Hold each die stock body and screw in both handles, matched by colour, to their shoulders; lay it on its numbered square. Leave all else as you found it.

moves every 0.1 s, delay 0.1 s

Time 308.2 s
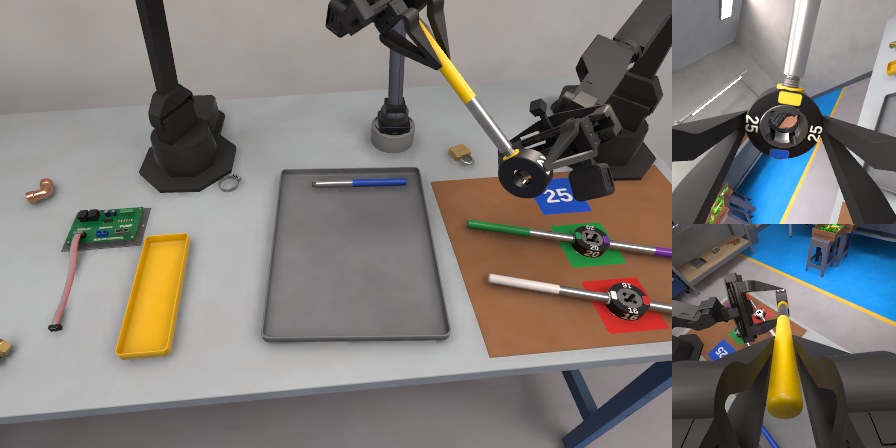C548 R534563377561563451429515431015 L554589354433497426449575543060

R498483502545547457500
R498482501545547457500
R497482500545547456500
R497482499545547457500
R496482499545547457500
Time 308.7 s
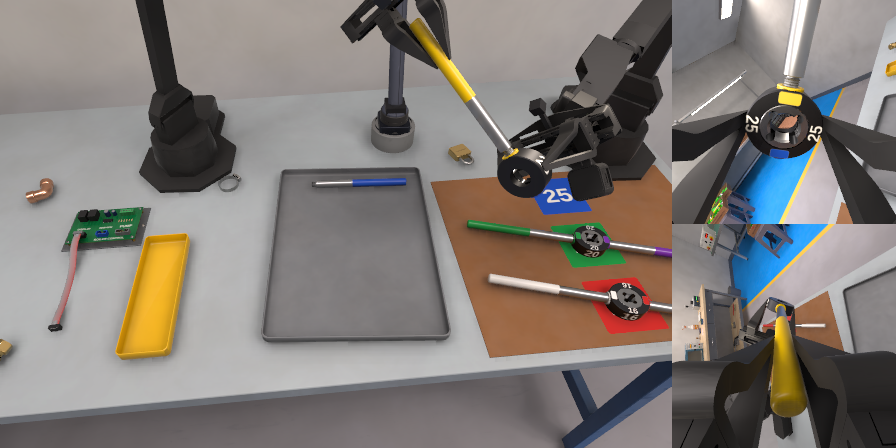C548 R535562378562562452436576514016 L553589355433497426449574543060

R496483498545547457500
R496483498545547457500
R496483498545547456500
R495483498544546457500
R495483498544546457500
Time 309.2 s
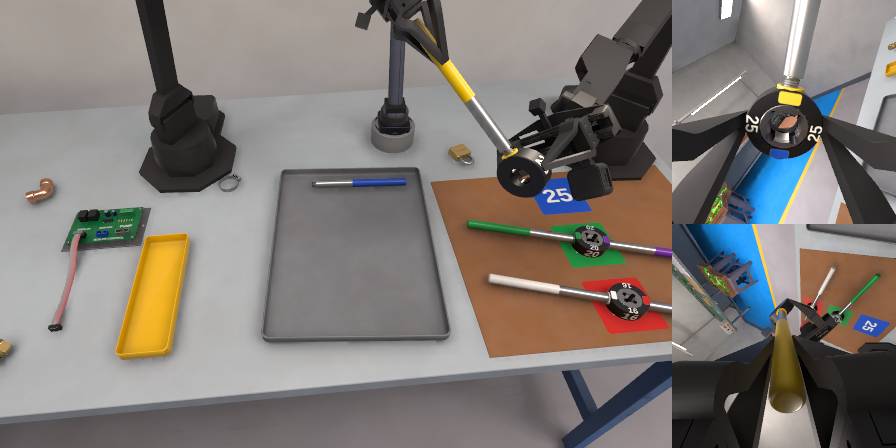C548 R535562377563560450512555582016 L553589355432497426449574543060

R494485498544546457500
R493485498545547457500
R493486499545547457500
R492487499545546458500
R492487499545547458500
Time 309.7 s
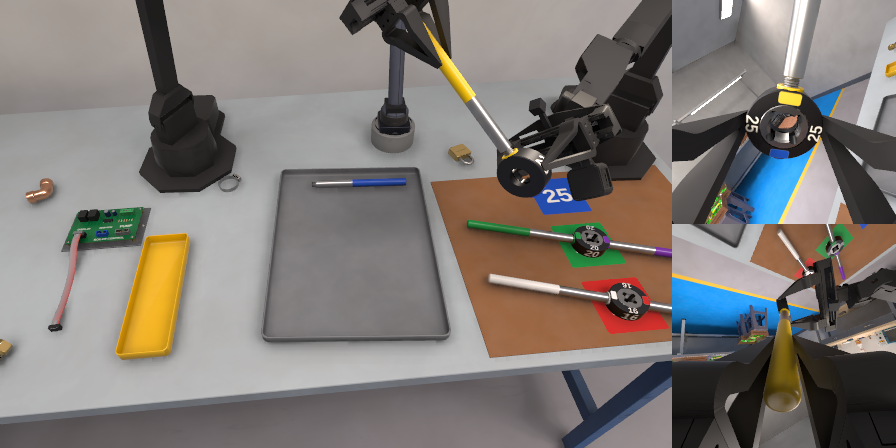C548 R535561377562560449575476562015 L553589355432497426449574544060

R492487499545547458500
R492488499545547458500
R492488500545547457500
R493488501546547457500
R493489501546547458500
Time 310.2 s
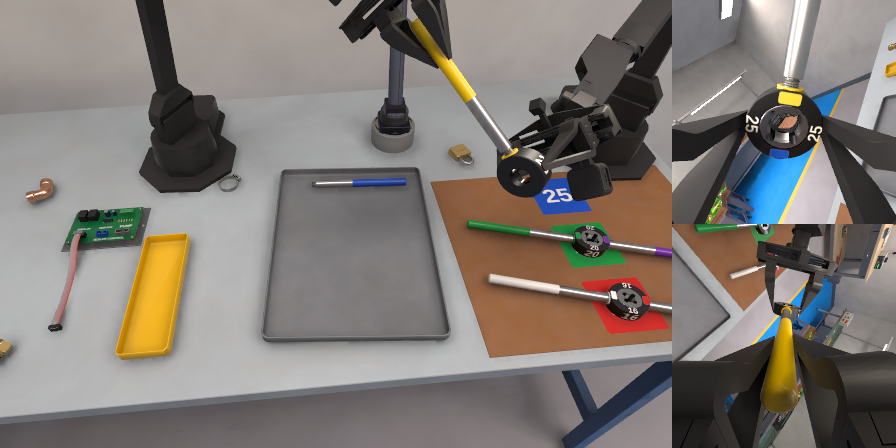C548 R534562376561561449557422475016 L553589355432497426449574544060

R493489502546547458500
R493489503544545460510
R494488502532533470504
R494487502515516484507
R495485500490493504500
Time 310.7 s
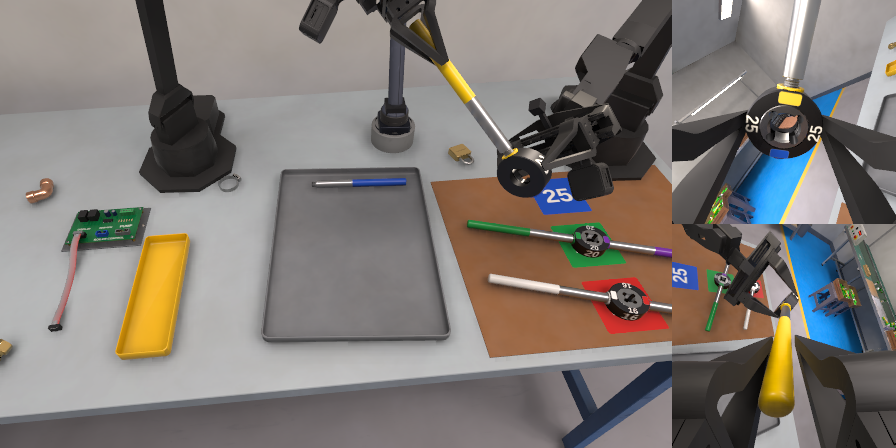C548 R533563377560562450488445417020 L553589355432497426449575543060

R495484499470474520523
R495483498457460532500
R496483499452455536500
R496483500451454538500
R497483500451454538500
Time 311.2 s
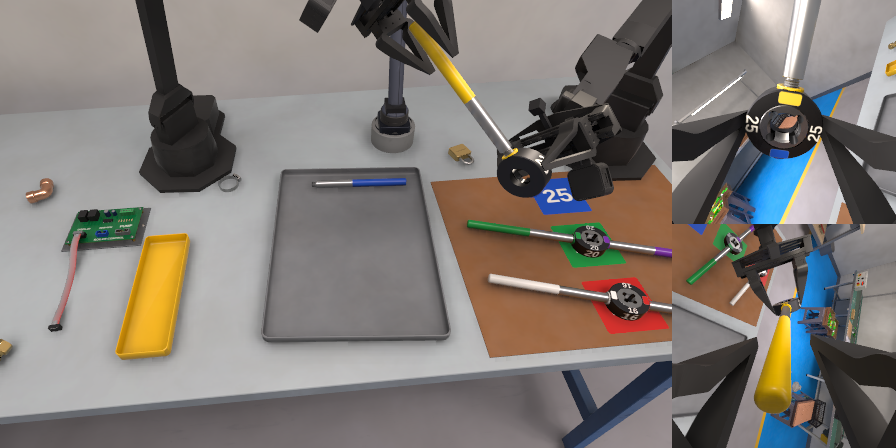C548 R533562376560561448540421453048 L553589355432497426449575543060

R498483502451453537500
R499483503452453537500
R499483503452453537500
R499483503452454536500
R499483503451454536500
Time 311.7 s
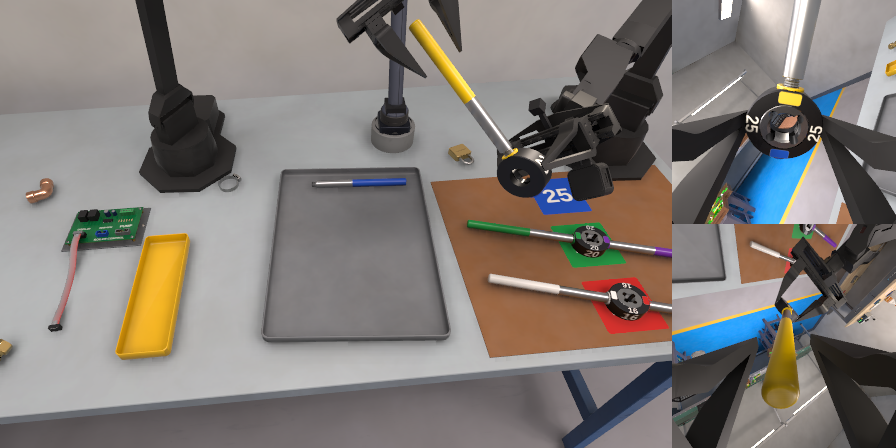C548 R534562376561560449579456543048 L553589355432497426449575543060

R499484503451453536500
R498486504452453537500
R497487505452454538500
R496488504452454537500
R496488504452454537500
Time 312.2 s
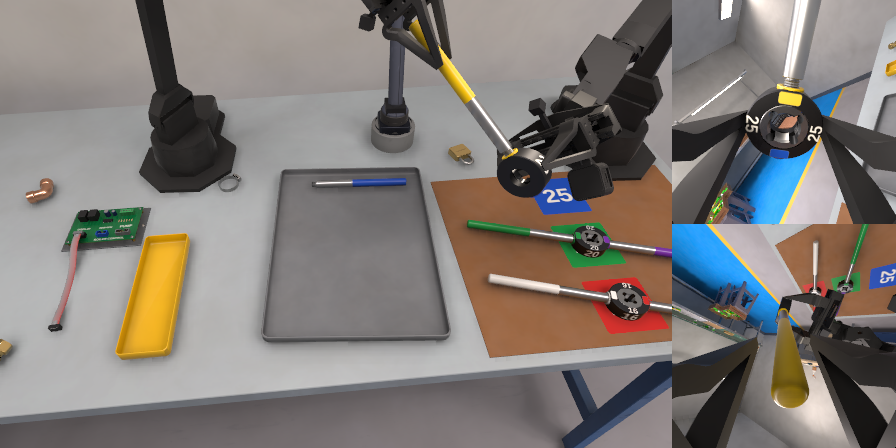C548 R535561377563560450533538587048 L553589355432497426449575543060

R496488504452454537500
R495488504452454537500
R494489504452454538500
R494489504452454538500
R493489503452454538500
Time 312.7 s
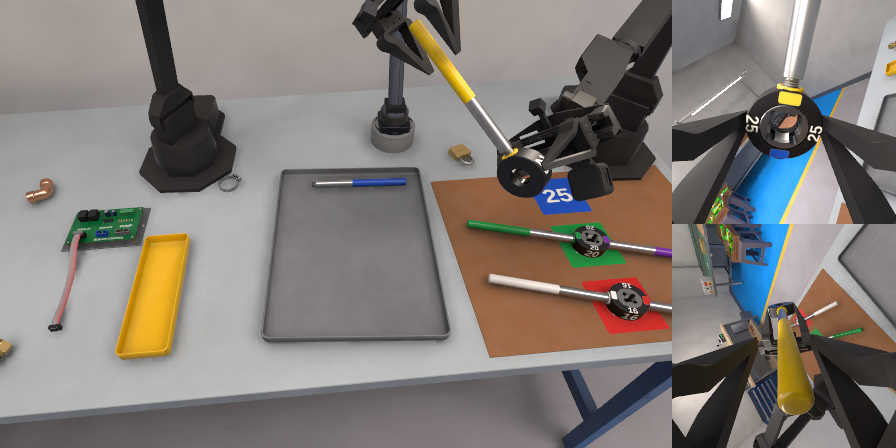C548 R535562377562561451452579537048 L553589355432497426449575543060

R493488502451453538500
R493488501451453538500
R493488501452454538485
R492488500452454538500
R492488500454456537500
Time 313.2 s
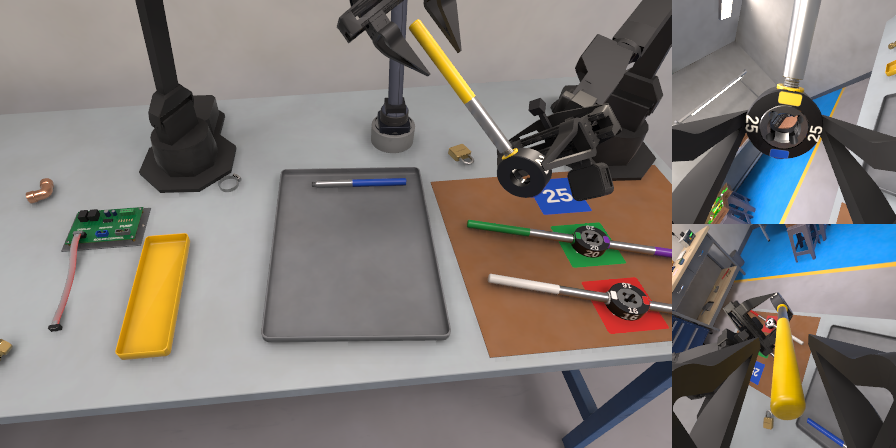C548 R534563377561562451423535447040 L553589355432497426449575543060

R493487500466468526500
hold
hold
R495486501496498499500
hold
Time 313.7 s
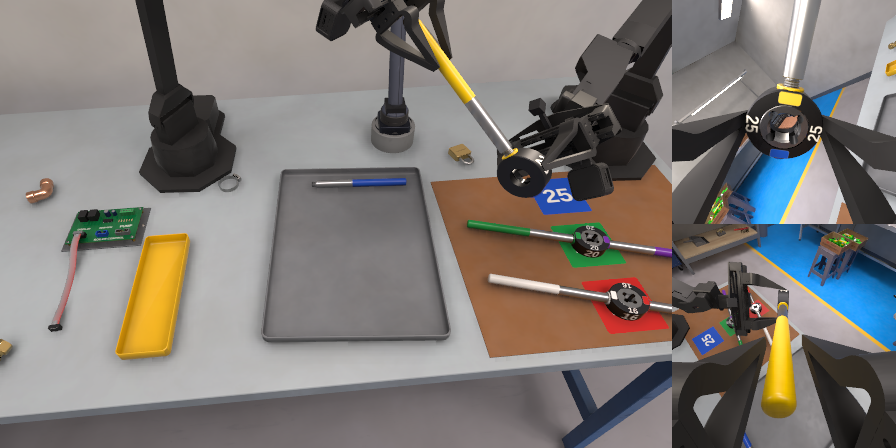C548 R533563377560563451443490418033 L553589355432497426449575543060

hold
R495486501498500498467
hold
hold
hold
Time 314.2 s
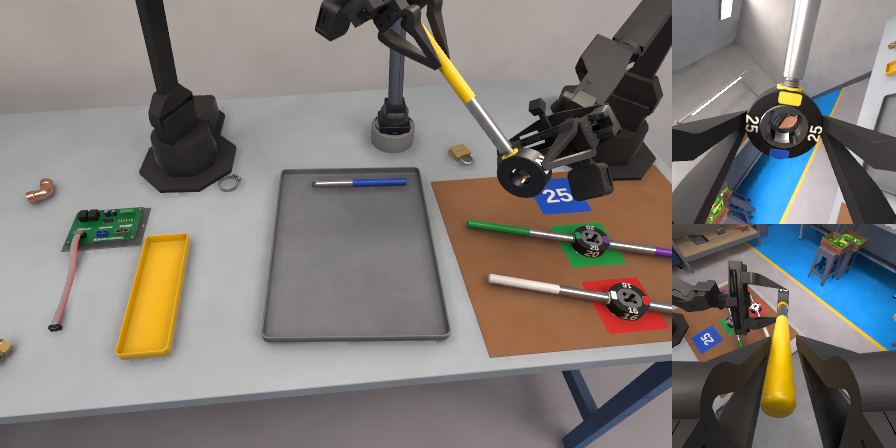C548 R533563377560563451443489418018 L553589355432497426449575543060

R496486501498500497500
hold
R496486501500502495500
R497485502513514484500
R498484504528529471500
R498484504539540462500
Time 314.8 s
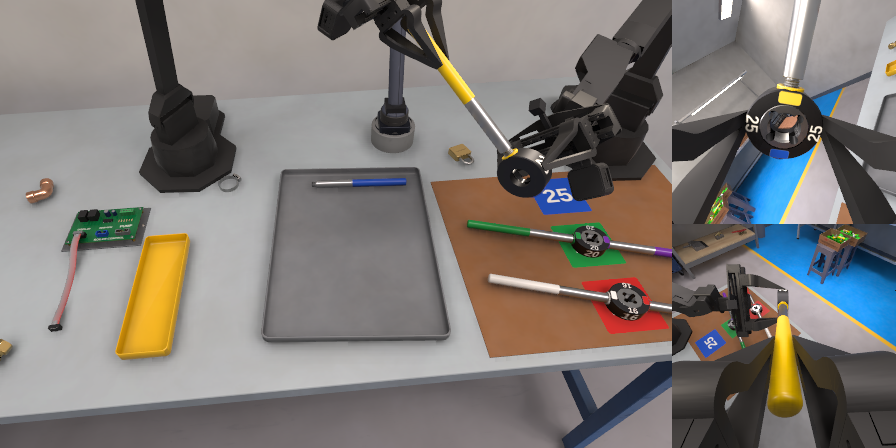C548 R533563377560563451437499422016 L553589355432497426449575543060

R498484503543545459500
R497484502544546458500
R496483501544546458500
R496483499544546458500
R495484499544547459500
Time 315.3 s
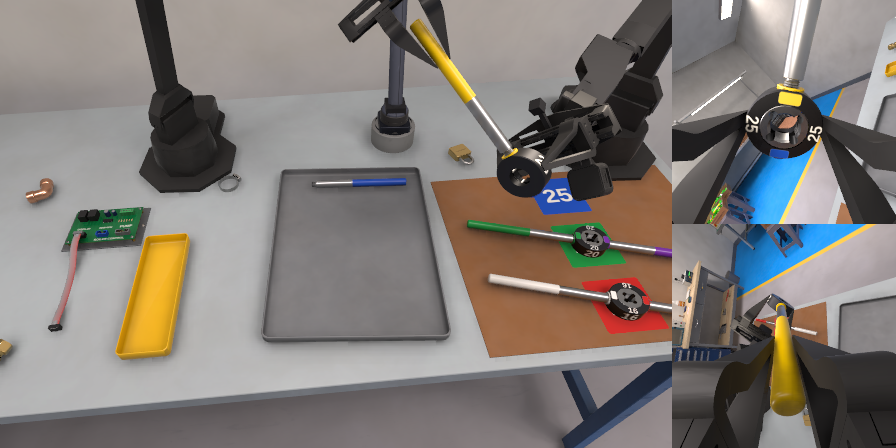C548 R535563378562562452427567493016 L553589355432497426449574543060

R494484498544547459500
R494484498544547459500
R494484498544547458500
R495484499544546458500
R495484499544546458500
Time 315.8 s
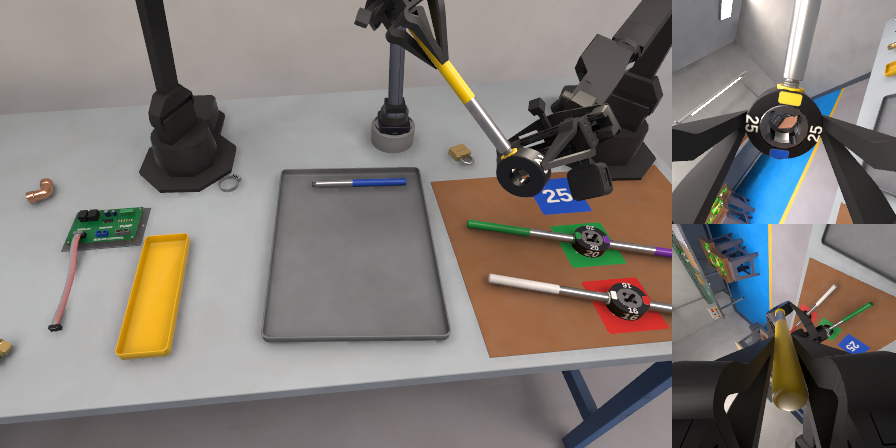C548 R534562378562561451490568573016 L553589355432497426449574543060

R494484499543546458500
R494485499544546459500
R494486500544546459500
R494486500544546459500
R493486500544546459500
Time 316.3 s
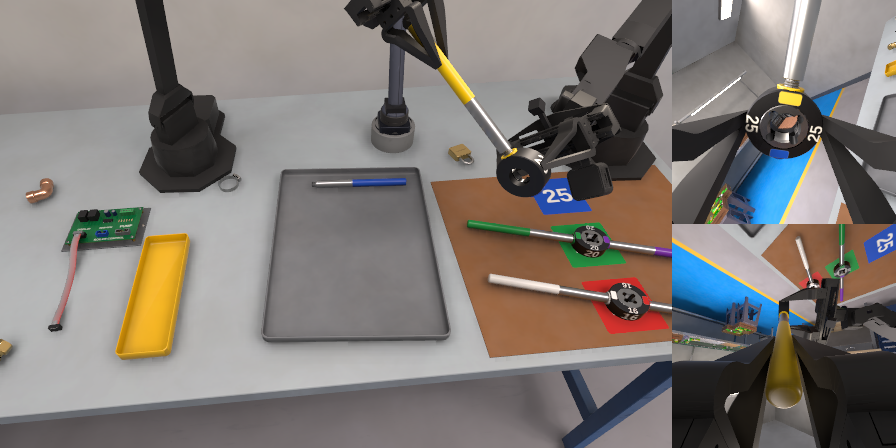C548 R534562377561561450564499577016 L553589355432497427449575543060

R493486500544547459500
R493486500543547459500
R493486500543547459500
R493486500543547459500
R493487501544547459500
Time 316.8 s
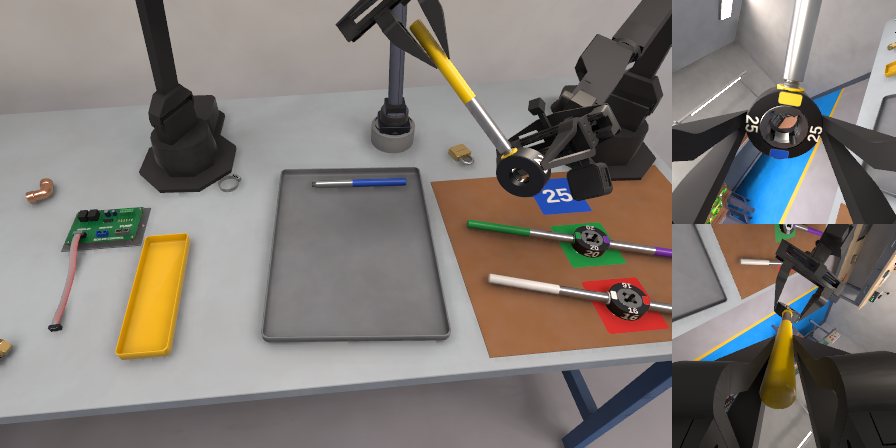C548 R534562377561562450572430502016 L553589355432497427449574543060

R493487501545546459500
R494487502545547458500
R494487502545547458500
R494487502545547458500
R495487503542544461510
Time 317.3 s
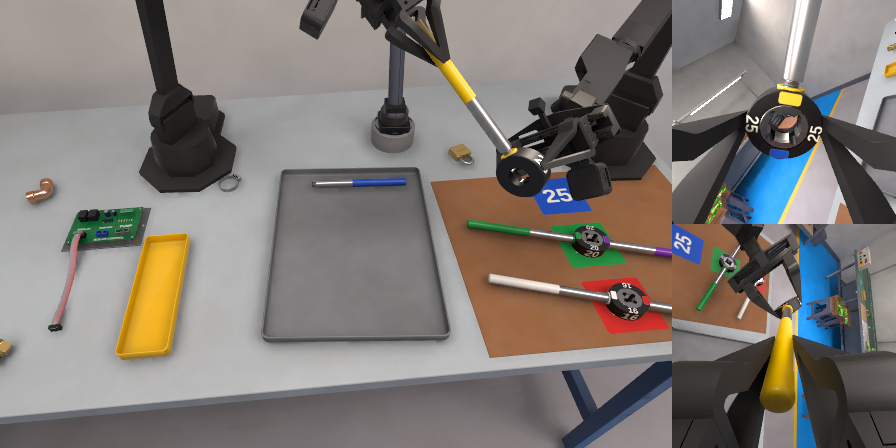C548 R534563377560562450505435424016 L553589355432497427449574544060

R495487503530532471504
R495487503514515485510
R495486501490492504500
R495485500471473520524
R495484499459461531500
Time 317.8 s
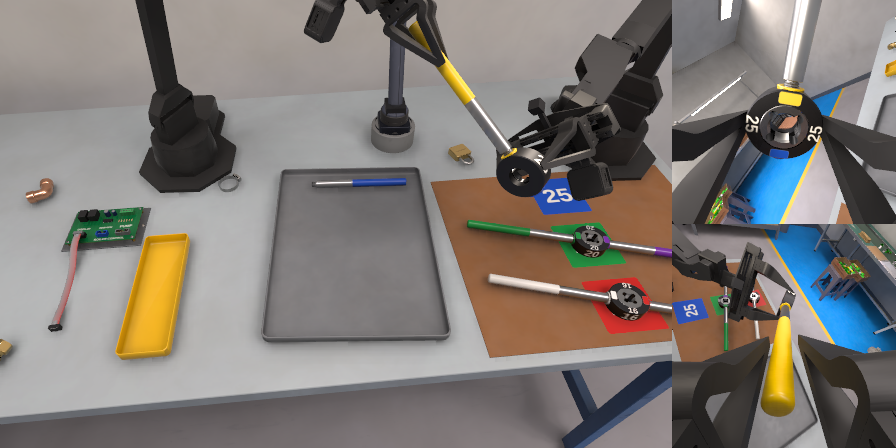C548 R534563377560563450471459413030 L553589355432497427449575543060

R495484499454456535500
R496484499452454536500
R496484500452454536500
R496484500452454536500
R496484500452455536500
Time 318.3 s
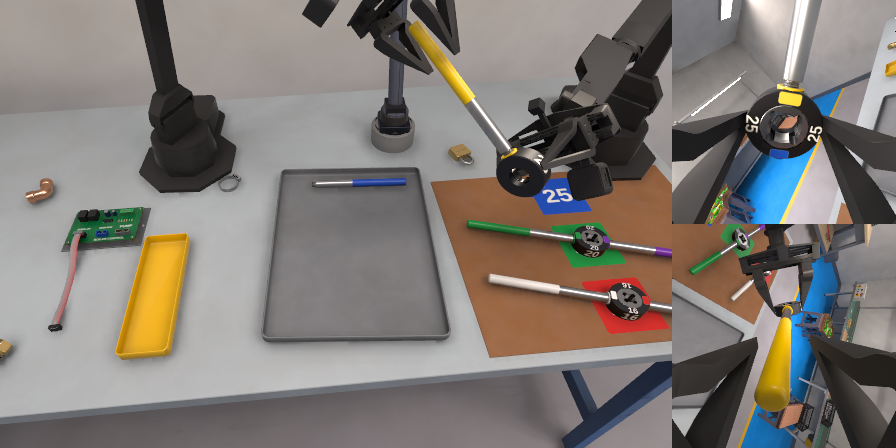C548 R534562377560562450548421461048 L553589355432497427449575543060

R496484501452454536500
R497485502453454536500
R497485503453454536500
R498485503453455535500
R498485503453455535500
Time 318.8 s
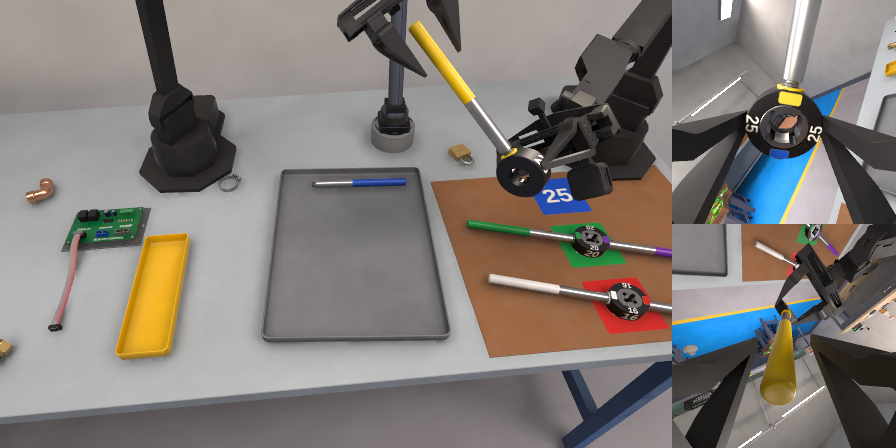C548 R534562377561561450578463550048 L553589355432497426449575543060

R498485503453455535500
R497486504453454536500
R497487505454454536500
R496487505454454536500
R496487504454454535500
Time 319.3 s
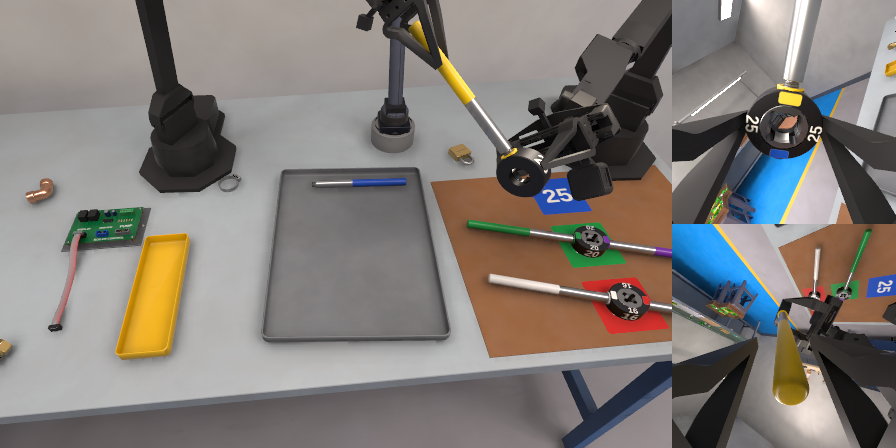C548 R534562377562561451527542586048 L553589355432497426449575543060

R496487504454454535500
R496487503453454535500
R495488503453454535500
R494488503453454536500
R493489502453454536500
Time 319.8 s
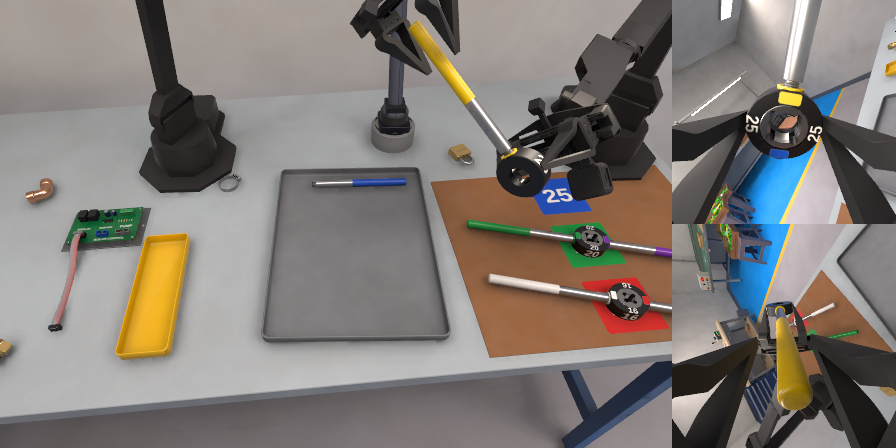C548 R535562378562562452448579534048 L553589355432497426449575543060

R492489501453455537500
R492488501453455537500
R492488501452454537485
R493487501452454537500
R493487501455456535500
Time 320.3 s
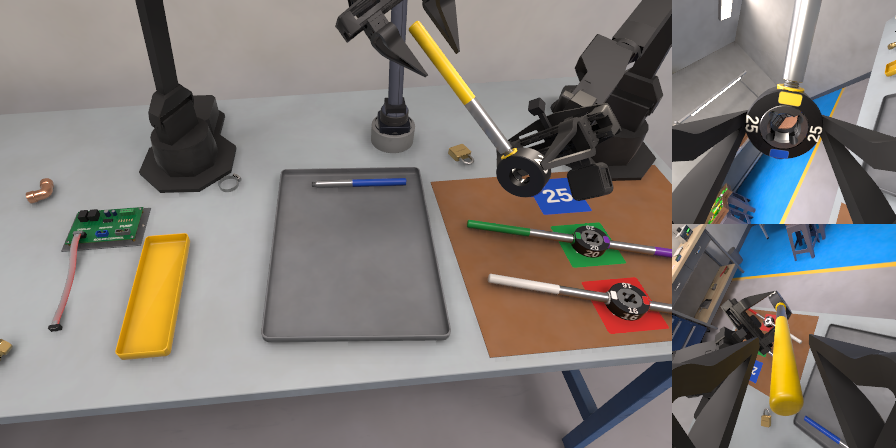C548 R534563378561563452422533446041 L553589355432497426449575543060

R493487501467468525500
R494487502481482513500
hold
hold
hold
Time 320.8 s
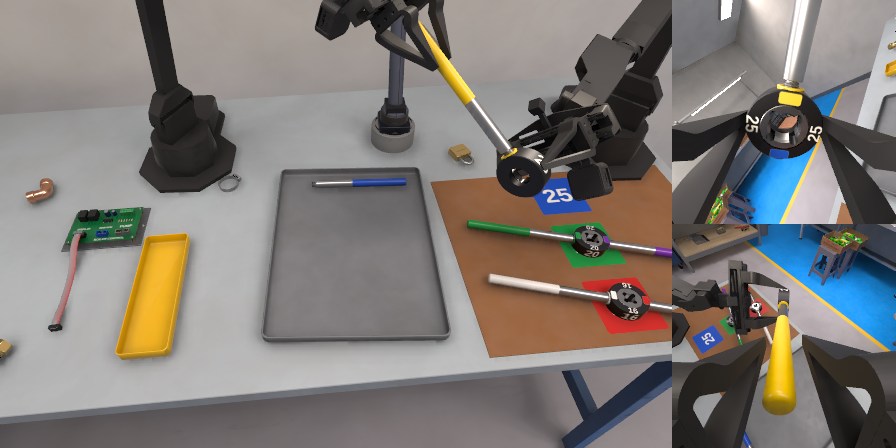C548 R533563377560563451444490418033 L553589355432497426449575543060

hold
R493482504497500496500
R492479505496500494500
R492478505495499491500
R491475506494499489500
R490475506494499489500
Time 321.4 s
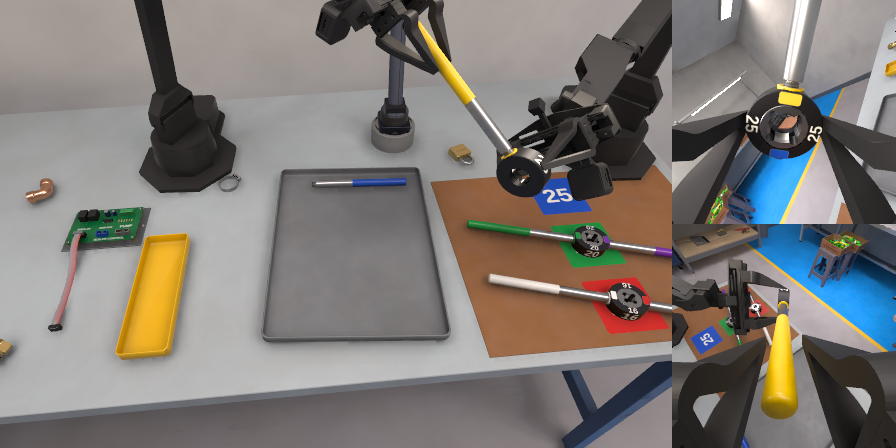C548 R534564377561561450444489418033 L553589355432497426449575543060

R490477505495499491467
hold
R491478504496500494500
hold
R491478504497500495500
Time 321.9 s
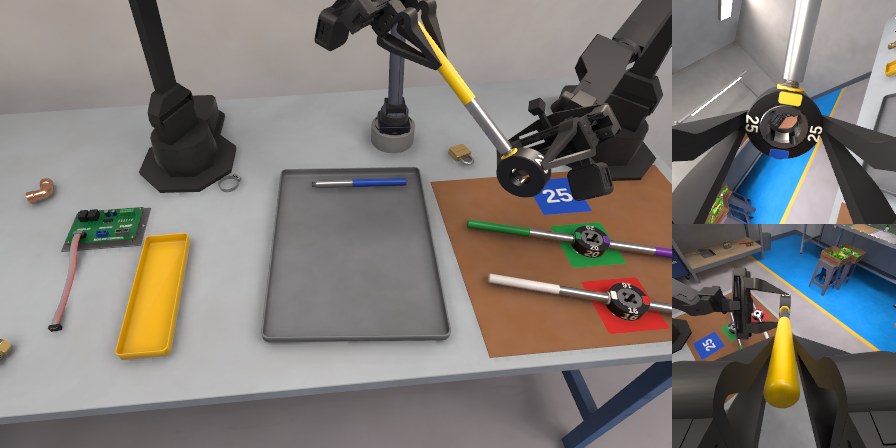C548 R533563378565557449444490418016 L553589355432497426449575543060

hold
R492478504500502493500
R492478505514513482500
R493478506530525469500
R494477506543535459500
R494477507548540455500
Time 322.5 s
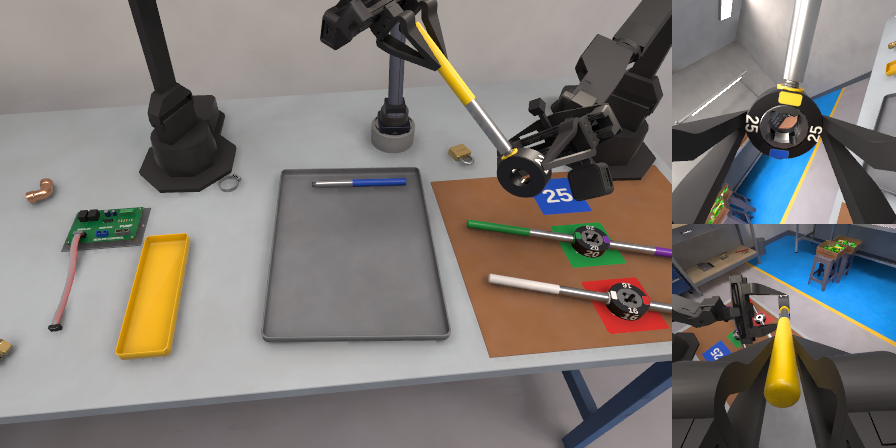C548 R533564378565556449434508425015 L553589355432497426450575543060

R495476506550541454500
R495475506549541454500
R494474505548541454500
R494474504548541454500
R494474503548541454500
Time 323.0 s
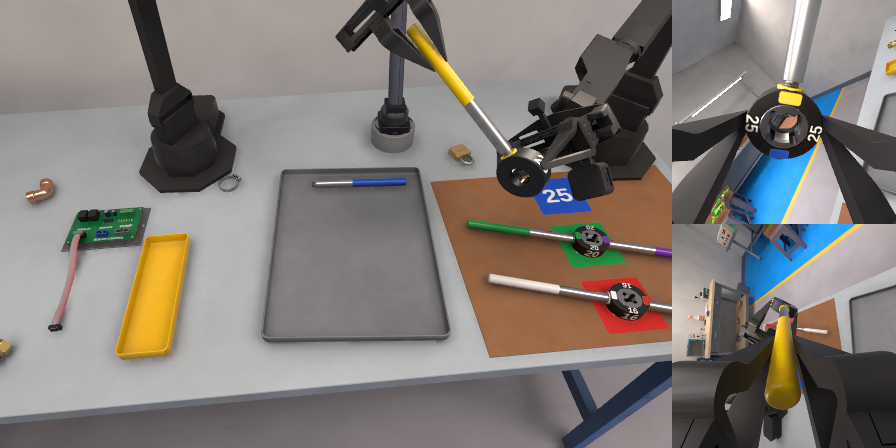C548 R534563378566556450436577501015 L553589355432497427450575543060

R493474502548541454500
R493474502548541454500
R493474502547541454500
R492475501547541454500
R492475501547540454500
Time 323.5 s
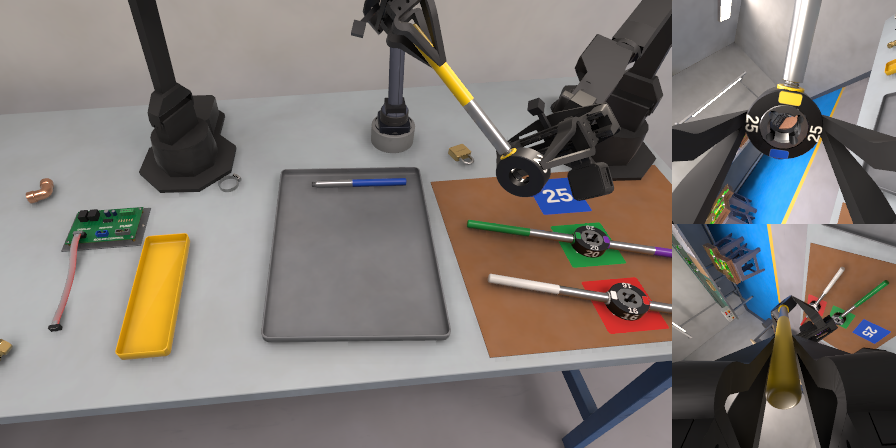C548 R534562378567554449506564577015 L553589355432497427450576543060

R491476502547540454500
R490478502547541455500
R490479502548541455500
R490479503548541455500
R490479503548541455500
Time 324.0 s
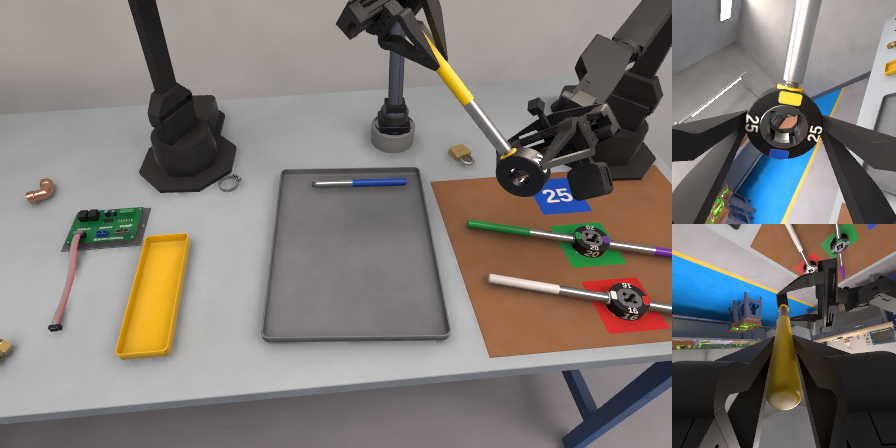C548 R534562377566553447569483570015 L553589355432497427450575543060

R490480504548541454500
R491480505549541454500
R491480506549541454500
R492481506549541454500
R492480507549541454500
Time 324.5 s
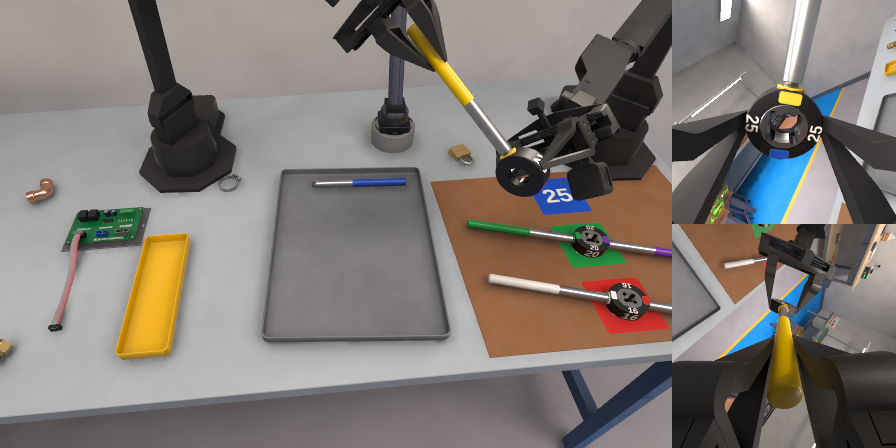C548 R533563377564555446559420489015 L553589355432497427450575543060

R493480507549541454500
R493480507547539456510
R493479507534529466504
hold
R493478505
